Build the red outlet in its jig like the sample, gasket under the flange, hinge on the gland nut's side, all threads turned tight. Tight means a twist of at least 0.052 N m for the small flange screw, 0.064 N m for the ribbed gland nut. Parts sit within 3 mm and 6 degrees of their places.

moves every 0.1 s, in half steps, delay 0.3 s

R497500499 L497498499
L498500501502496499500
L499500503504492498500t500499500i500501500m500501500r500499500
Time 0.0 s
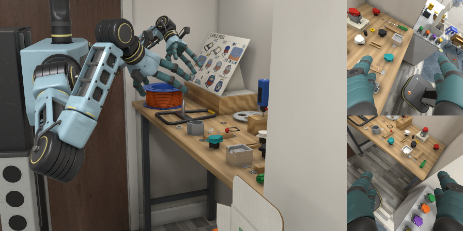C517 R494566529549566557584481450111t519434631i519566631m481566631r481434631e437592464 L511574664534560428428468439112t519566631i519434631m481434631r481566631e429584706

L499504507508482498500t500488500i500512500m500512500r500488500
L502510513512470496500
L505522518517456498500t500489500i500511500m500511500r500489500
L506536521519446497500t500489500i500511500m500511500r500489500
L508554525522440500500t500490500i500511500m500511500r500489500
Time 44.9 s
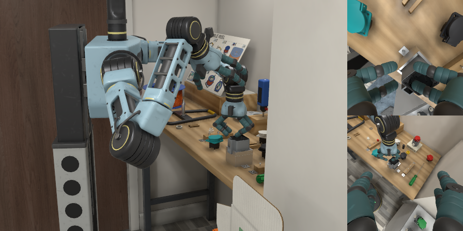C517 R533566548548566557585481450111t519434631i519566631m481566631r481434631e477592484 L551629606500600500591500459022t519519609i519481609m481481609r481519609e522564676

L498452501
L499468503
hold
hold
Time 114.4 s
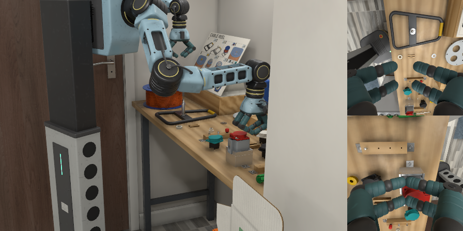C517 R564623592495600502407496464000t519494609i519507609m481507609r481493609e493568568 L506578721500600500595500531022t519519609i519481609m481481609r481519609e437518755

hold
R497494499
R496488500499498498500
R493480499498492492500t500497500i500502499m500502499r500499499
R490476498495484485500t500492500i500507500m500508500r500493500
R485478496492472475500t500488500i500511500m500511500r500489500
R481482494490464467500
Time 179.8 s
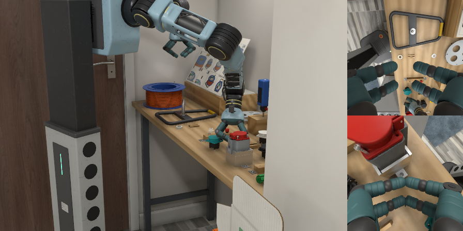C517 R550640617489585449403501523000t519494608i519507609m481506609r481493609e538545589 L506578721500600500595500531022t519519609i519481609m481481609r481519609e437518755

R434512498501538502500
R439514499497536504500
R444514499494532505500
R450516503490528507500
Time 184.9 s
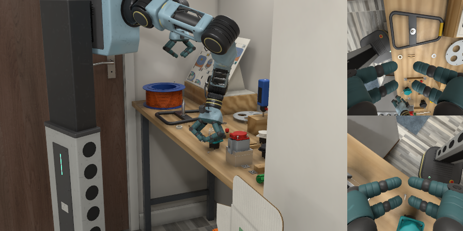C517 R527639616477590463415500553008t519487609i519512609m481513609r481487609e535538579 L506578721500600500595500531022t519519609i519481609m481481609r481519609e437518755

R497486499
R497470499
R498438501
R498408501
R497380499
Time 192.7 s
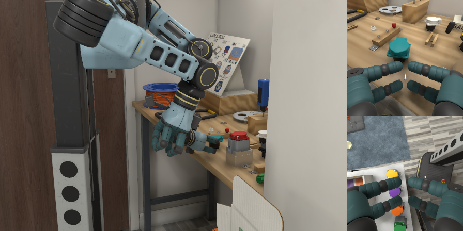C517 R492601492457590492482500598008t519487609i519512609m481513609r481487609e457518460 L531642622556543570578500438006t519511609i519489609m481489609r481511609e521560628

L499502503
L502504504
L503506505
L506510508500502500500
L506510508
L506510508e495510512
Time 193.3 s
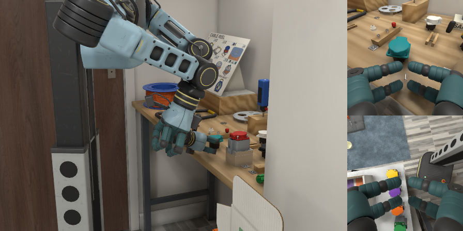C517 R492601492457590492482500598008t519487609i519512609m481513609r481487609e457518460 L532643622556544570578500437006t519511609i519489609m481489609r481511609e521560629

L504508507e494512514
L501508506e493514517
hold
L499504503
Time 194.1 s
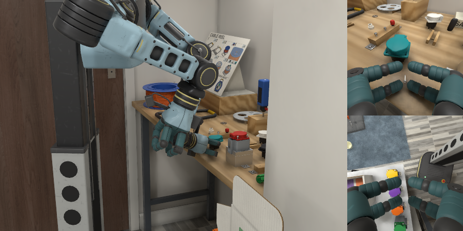C517 R492601492457590492482500598008t519487609i519512609m481513609r481487609e457518460 L533645624557544570577500437006t519511609i519489609m481489609r481511609e519563631

L499502503
hold
Lt500495500i500505500m500505500r500495500
hold
Lt500495500i500505500m500505500r500495500
Lt500499499i500501499m500501499r500499499
Lt500497498i500504497m500504497r500496497
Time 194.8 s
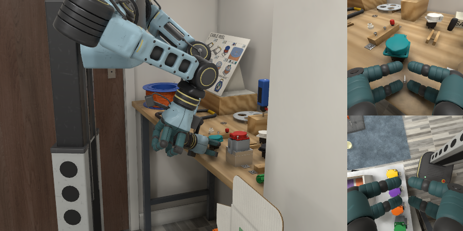C517 R492601492457590492482500598008t519487609i519512609m481513609r481487609e457518460 L533646624557544570577500437005t519511609i519489609m481489609r481510609e519563631

Li500503498m500503498r500497498
Lt500497498i500505497m500505497r500495497
Lt500499499i500503499m500503499r500497499
hold
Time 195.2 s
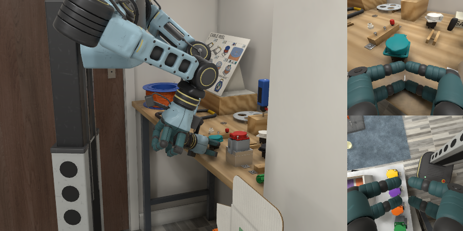C517 R492601492457590492482500598008t519487609i519512609m481513609r481487609e457518460 L533646624557544570577500437000t519507609i519493609m481493609r481507609e519563631

Li500502499
Lm500502498r500498498
hold
L499498503t500499499
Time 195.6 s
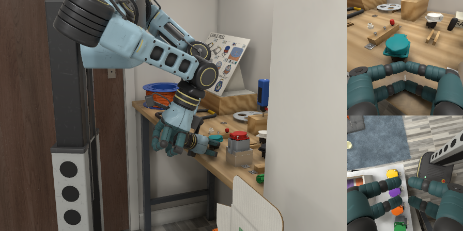C517 R492601492457590492482500598008t519487609i519512609m481513609r481487609e457518460 L533646624557544570577500437000t519506609i519494609m481494609r481506609e519563631

L496496502i500501498
L496490502
L496484502
L498476501m500501499r500499499
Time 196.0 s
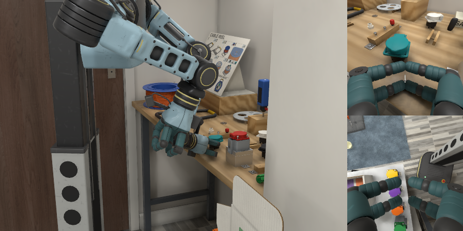C517 R492601492457590492482500598008t519487609i519512609m481513609r481487609e457518460 L533646624557544570577500437000t519506609i519494609m481494609r481506609e519563631

L498472501
L497476499
hold
L498492501
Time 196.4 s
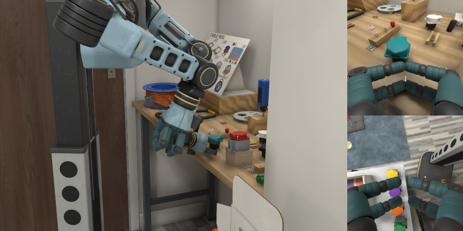C517 R492601492457590492482500598008t519487609i519512609m481513609r481487609e457518460 L533644624557544570577500437000t519506608i519493608m481493609r481506609e520562632

hold
hold
hold
hold
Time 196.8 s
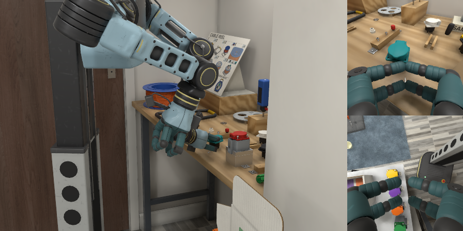C517 R492601492457590492482500598008t519487609i519512609m481513609r481487609e457518460 L533641624557544570577500437000t519506608i519493608m481493609r481507609e522560632

Lt500502500i500499500m500499499r500501499
Lt500504501i500496501m500496500r500504500
Lt500505500i500495500m500495500r500505500
Lt500504500i500496500
Lt500502500i500498500
Lm500500501
L499504503t500499500
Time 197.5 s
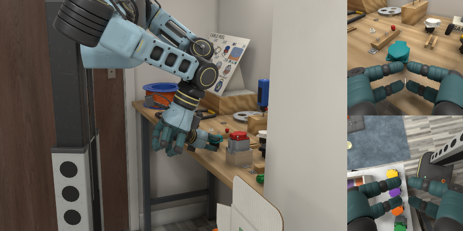C517 R492601492457590492482500598008t519487609i519512609m481513609r481487609e457518460 L533641624557544570577500437005t519510609i519490609m481490609r481510609e522560632

L499508503m500501500
L500514504r500499500
L500518504
L502520504
L502518504
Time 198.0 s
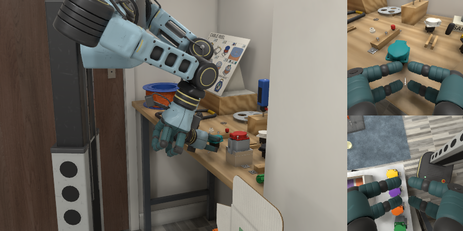C517 R492601492457590492482500598008t519487609i519512609m481513609r481487609e457518460 L533641624557544570577500437006t519511609i519489609m481489610r481512609e522560632

L499514503
L499510503
L499508503
hold
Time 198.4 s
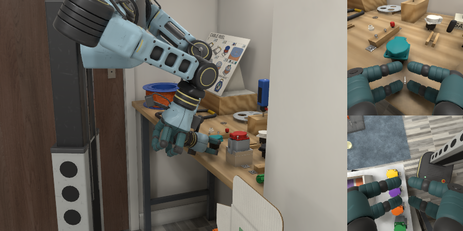C517 R492601492457590492482500598008t519487609i519512609m481513609r481487609e457518460 L533644624557544570578500437006t519511609i519489609m481489609r481511609e520562632

hold
hold
hold
Lt500495500i500505500m500505500r500495500
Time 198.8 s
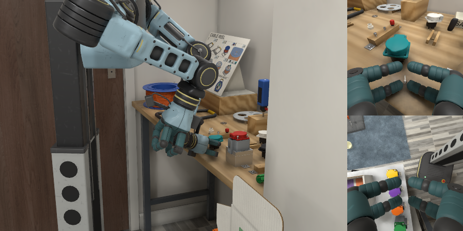C517 R492601492457590492482500598008t519487609i519512609m481513609r481487609e457518460 L533646624557544570577500437006t519511609i519489609m481489609r481511609e519563631

hold
Lt500495500m500505500r500495500
Lt500497500i500505500m500504500r500496500
Lt500499499i500502498m500503498r500498498
Lt500498499i500503498m500503498r500497498
hold
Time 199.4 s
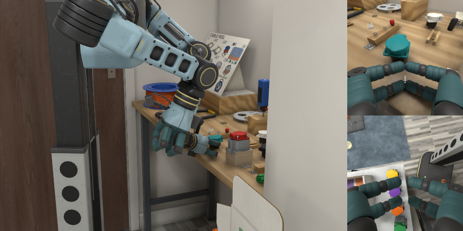C517 R492601492457590492482500598008t519487609i519512609m481513609r481487609e457518460 L533646624557544570577500437000t519506609i519492609m481493609r481507609e519563631

Lm500503498
hold
hold
hold
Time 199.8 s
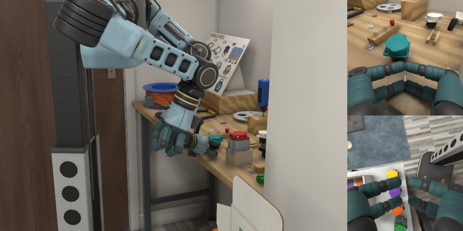C517 R492601492457590492482500598008t519487609i519512609m481513609r481487609e457518460 L533646624557544570577500437000t519506609i519493609m481494609r481507609e519563631

L499496503
L499492503t500499499
L499488503
L499484503i500502499
L498482501
L496484502t500499499
hold
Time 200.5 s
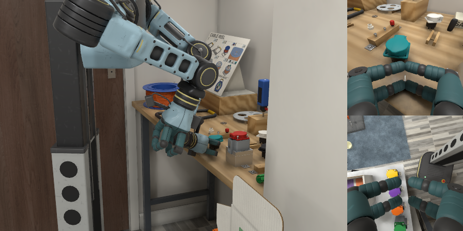C517 R492601492457590492482500598008t519487609i519512609m481513609r481487609e457518460 L533645624557544570577500437000t519506609i519493609m481494609r481507609e520562632

L499494503
hold
hold
hold
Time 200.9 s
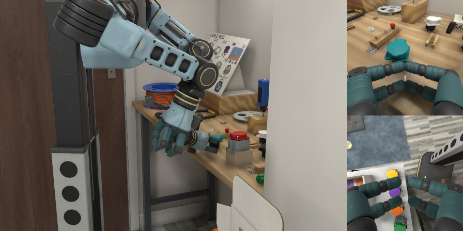C517 R492601492457590492482500598008t519487609i519512609m481513609r481487609e457518460 L533643624557544570577500437000t519506609i519493609m481494609r481507609e521561632

L498490501496496502500i500501498
L500478500492490506500
L502456499481478512500
L504438496473466518500
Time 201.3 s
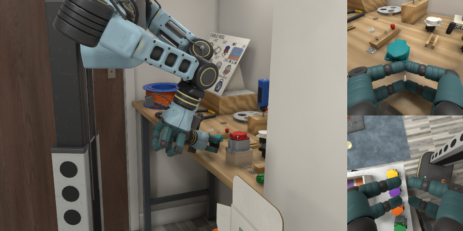C517 R492601492457590492482500598008t519487609i519512609m481513609r481487609e457518460 L533642624557544570577500437000t519506609i519493609m481494609r481507609e521561632

L508422494465456520500
L512416489460450523500i500502499
L515416486456446520500
L517420480454446519500
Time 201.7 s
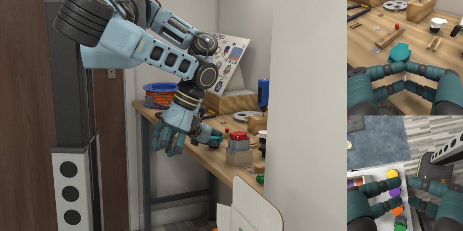C517 R492601492457590492482500598008t519487609i519512609m481513609r481487609e457518460 L534638624548552571583500444000t519506609i519493608m481494609r481507609e525556637

L520430477452444515500
L521438476450444512500
L523448475450444507500
L523456475448444504500
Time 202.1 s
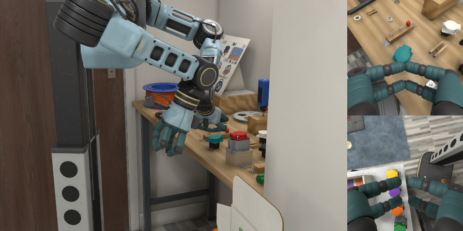C517 R492601492457590492482500598008t519487609i519512609m481513609r481487609e457518460 L535624621520573565596500471000t519506609i519493608m481494609r481507609e531546649

L522464473448444499500
L522470473449444497500
L521478471449446492500
L520484474450446489500
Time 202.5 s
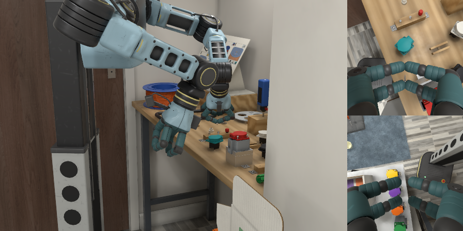C517 R492601492457590492482500598008t519487609i519512609m481513609r481487609e457518460 L538617616500589546600500501000t519506609i519493608m481494609r481507609e531541661

L518492473450446485500
L517498476451444482500
L514504479452444477500
L512508480453444474500
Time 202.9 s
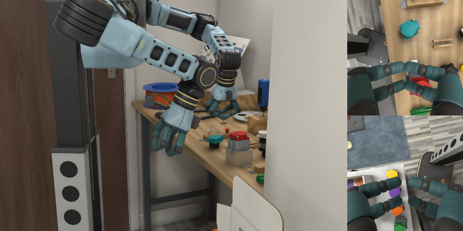C517 R492601492457590492482500598008t519487609i519512609m481513609r481487609e457518460 L542614611494598519595500530000t519506609i519493608m481494609r481507609e528540671

L510514484456446471500
L507518487460446469500
L503524492464450469500
L499528494468456472500
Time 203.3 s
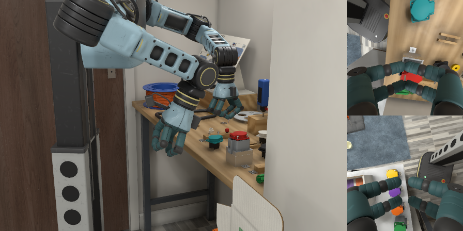C517 R492601492457590492482500598008t519487609i519512609m481513609r481487609e457518460 L544614607502600497584500553000t519506609i519493608m481494609r481507609e523542681

L498532496478468478500
L496534497486480485500
L497532499e493514499
L498528501
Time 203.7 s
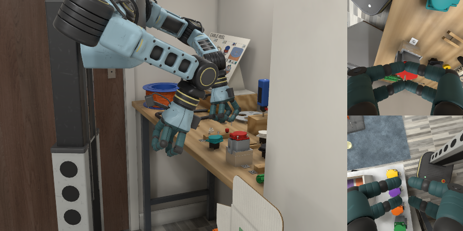C517 R492601492457590492482500598008t519487609i519512609m481513609r481487609e457518460 L546618605523595480565501576000t519506609i519493608m481494609r481507609e516546688

L498520501
L498512501
hold
hold
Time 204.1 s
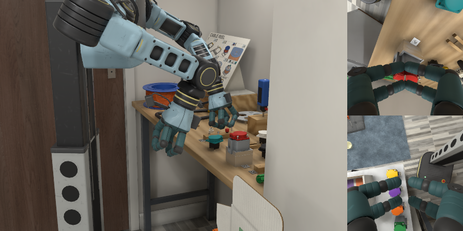C517 R492601492457590492482500598008t519487609i519512609m481513609r481487609e457518460 L546623605529593477560501580000t519506609i519493608m481494609r481507609e513549688

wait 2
L499500503
L499502503
L497504504
L496506502
L496506502
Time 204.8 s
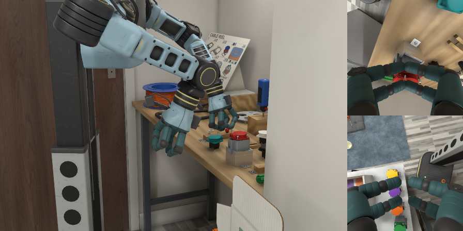C517 R492601492457590492482500598008t519487609i519512609m481513609r481487609e457518460 L546624604529593477560501580000t519506609i519493608m481494609r481507609e513550688

L498506501
hold
hold
hold
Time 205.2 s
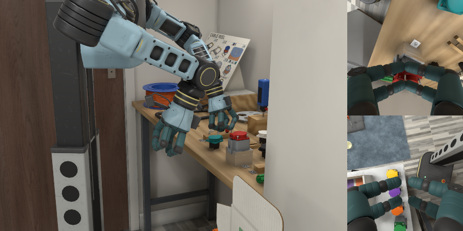C517 R492601492457590492482500598008t519487609i519512609m481513609r481487609e457518460 L546625605529593477560501580000t519506609i519493608m481494609r481507609e513550688

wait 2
L498500501
L498502501
hold
L499502503
L499502503
L499502503
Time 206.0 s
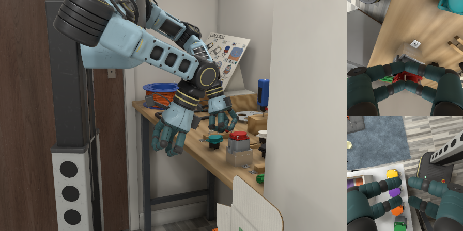C517 R492601492457590492482500598008t519487609i519512609m481513609r481487609e457518460 L546626605529593477560501580000t519506609i519493608m481494609r481507609e513550688

hold
L498502501
hold
hold
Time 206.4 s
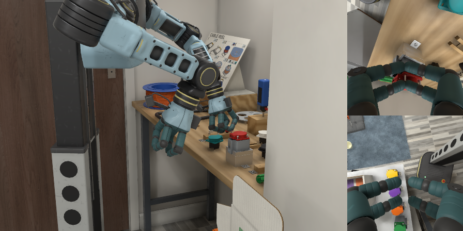C517 R492601492457590492482500598008t519487609i519512609m481513609r481487609e457518460 L546626605529593477560501580000t519506609i519493608m481494609r481507609e513551688

hold
hold
L496500502
hold
hold
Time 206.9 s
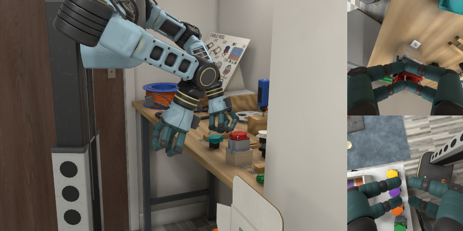C517 R492601492457590492482500598008t519487609i519512609m481513609r481487609e457518460 L546626605529593477560501580000t519506609i519493608m481494609r481507609e513551688

hold
L496502502
hold
L498504501
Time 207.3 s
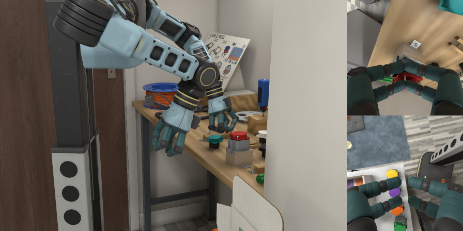C517 R492601492457590492482500598008t519487609i519512609m481513609r481487609e457518460 L546626605529593477560501580000t519506609i519493608m481494609r481507609e513551688

hold
hold
hold
L499502503
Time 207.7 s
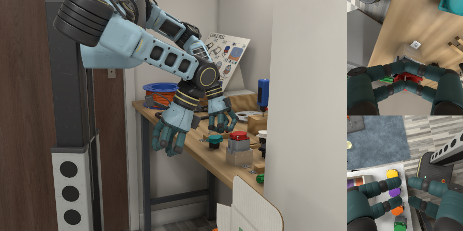C517 R492601492457590492482500598008t519487609i519512609m481513609r481487609e457518460 L546626605529593477560501580000t519506609i519493608m481493609r481507609e513551688

L499500503
L499498503
hold
L498496501
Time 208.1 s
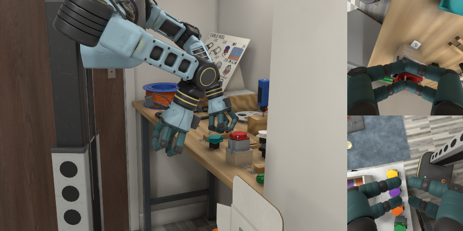C517 R492601492457590492482500598008t519487609i519512609m481513609r481487609e457518460 L546626605529593477560501580000t519506609i519493608m481493609r481507609e513551688

hold
hold
hold
hold
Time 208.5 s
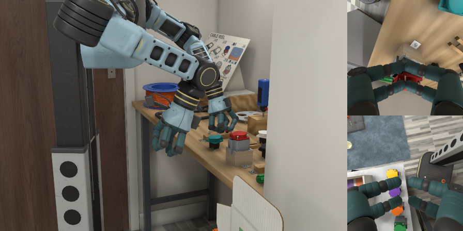C517 R492601492457590492482500598008t519487609i519512609m481513609r481487609e457518460 L546626605529593477560501580000t519506609i519493608m481493609r481507609e513551688

L498498501499500503500
L498498501502500504500
L498498501504500507500
L498496501505500509500
L498496501505500511500
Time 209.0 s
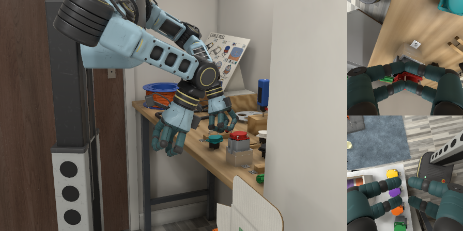C517 R492601492457590492482500598008t519487609i519512609m481513609r481487609e457518460 L546626605529593477560501580000t519506609i519493608m481493609r481507609e513551688

L498496501506500512500
L498496501508500512500
L500496500508500512500
L500498500507500510500
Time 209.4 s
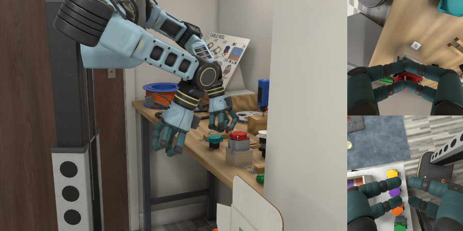C517 R492601492457590492482500598008t519487609i519512609m481513609r481487609e457518460 L546625605525595479560502580000t519506609i519493608m481493609r481507609e514550687

L500498500505500509500
L499498503504500507500
hold
hold
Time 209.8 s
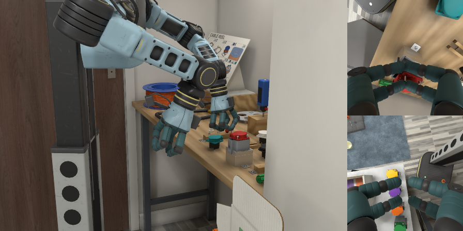C517 R492601492457590492482500598008t519487609i519512609m481513609r481487609e457518460 L546625605519597483560503580000t519506609i519493608m481493609r481507609e516550685

L496500502
hold
hold
L498500501
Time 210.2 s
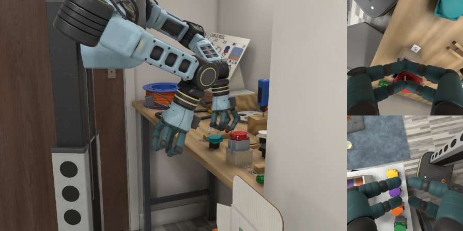C517 R492601492457590492482500598008t519487609i519512609m481513609r481487609e457518460 L546625605516598484560503580000t519506609i519493608m481493609r481507609e517549684

Lr500498498
hold
L498500501
Lm500502498
L498502501
hold
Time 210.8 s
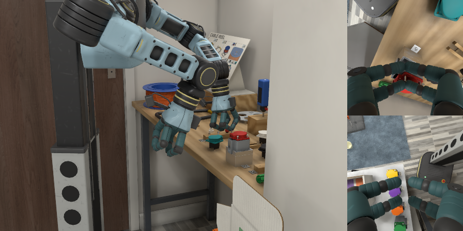C517 R492601492457590492482500598008t519487609i519512609m481513609r481487609e457518460 L546625605516598484560503580000t519506609i519493608m481494609r481507609e517549684

hold
hold
hold
hold
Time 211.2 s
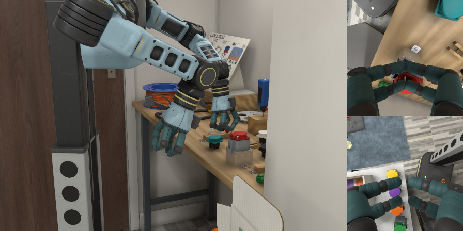C517 R492601492457590492482500598008t519487609i519512609m481513609r481487609e457518460 L546625605516598484560503580000t519506609i519493608m481494609r481507609e517550684

L499500503
L499502503
hold
L498502501
hold
L498504501r500497499
Lm500503499
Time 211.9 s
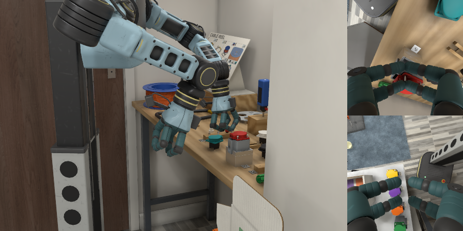C517 R492601492457590492482500598008t519487609i519512609m481513609r481487609e457518460 L546626605516597484560503580000t519506609i519493608m481493609r481507609e517550684

hold
hold
L496502502
L496500502
